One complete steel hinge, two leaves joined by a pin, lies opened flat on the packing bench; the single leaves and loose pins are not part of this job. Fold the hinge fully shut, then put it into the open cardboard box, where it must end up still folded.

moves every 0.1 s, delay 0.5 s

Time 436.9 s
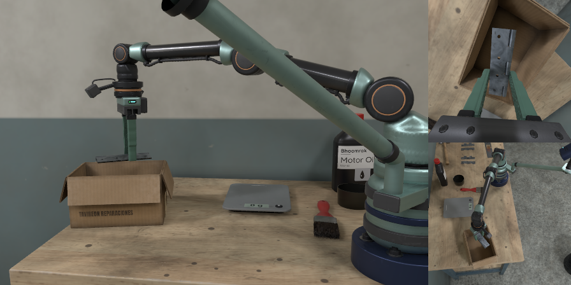C509 R450547474497600501459498591036

R500537500500500499500
R500533500
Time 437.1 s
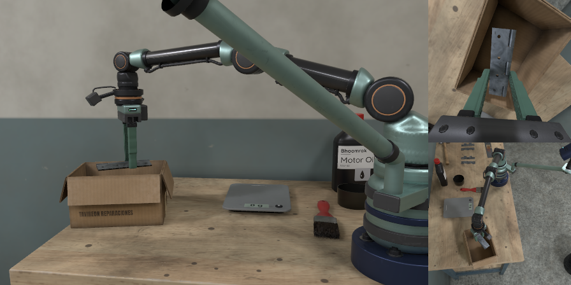C509 R450552474497600501459498591036

R500523500500500500500
R500515500
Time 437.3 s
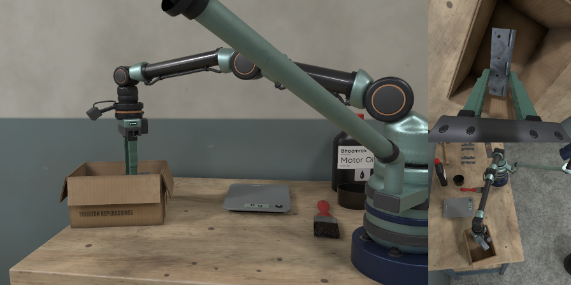C509 R450561474498600501459499591036

R499510500
R499508500
